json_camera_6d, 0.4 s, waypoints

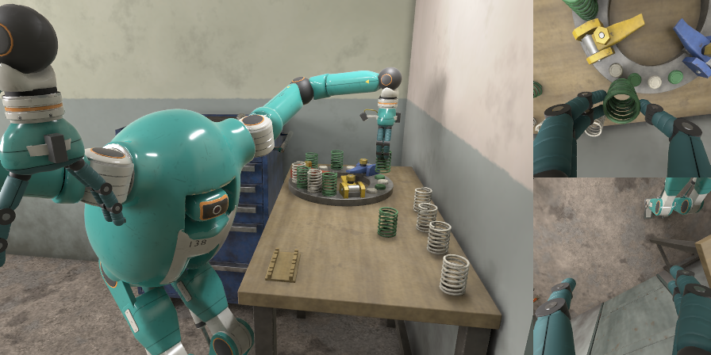R -265 71 499, 2 95 31, 63 -26 73, 126, tips 0 -75 146, 12 74 147, -12 74 147. L 385 -83 1272, 2 95 30, 37 -29 88, 41, tips 0 30 145, 12 -29 146, -12 -28 146. Base. Camera 1287, -2 -95 -31
{"right": {"position": [-0.265, 0.071, 0.499], "rotation": [-0.776, -0.181, 0.604, 0.630, -0.258, 0.733], "gripper": 0.126, "thumb": [0.000, -0.075, 0.146], "index": [0.012, 0.074, 0.147], "middle": [-0.012, 0.074, 0.147]}, "left": {"position": [0.385, -0.083, 1.272], "rotation": [-0.930, -0.099, 0.355, 0.368, -0.289, 0.884], "gripper": 0.041, "thumb": [0.000, 0.030, 0.145], "index": [0.012, -0.029, 0.146], "middle": [-0.012, -0.028, 0.146]}, "base": [0.000, 0.000, 0.000]}

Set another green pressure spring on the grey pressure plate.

{"right": {"position": [-0.265, 0.071, 0.499], "rotation": [-0.776, -0.183, 0.603, 0.630, -0.257, 0.733], "gripper": 0.126, "thumb": [0.000, -0.075, 0.146], "index": [0.012, 0.074, 0.147], "middle": [-0.012, 0.074, 0.147]}, "left": {"position": [0.394, -0.047, 1.320], "rotation": [-0.960, -0.073, 0.269, 0.278, -0.302, 0.912], "gripper": 0.026, "thumb": [0.000, 0.011, 0.139], "index": [0.012, -0.014, 0.142], "middle": [-0.012, -0.013, 0.142]}, "base": [0.000, 0.000, 0.000]}
